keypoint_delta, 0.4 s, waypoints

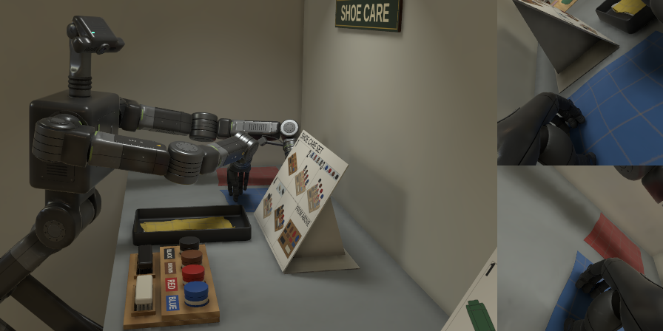R -47 586 1843, 0 100 1, -18 -1 98, 47, tips 15 16 125, 21 77 125, 4 77 125, -13 76 122, -27 78 110. L 149 587 1846, 0 100 -2, -18 2 98, 46, tips 15 -16 125, 21 -76 126, 4 -78 125, -13 -75 121, -27 -77 110. Base. Camera 602, 0 25 97, 100 0 0

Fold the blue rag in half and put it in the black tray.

R500502504498500507501500496t500501500i500494500m500496500r500496500l500495500 L501501496508500453492501544t503460488i499521495m500512498r500505500l500505500 B500500500
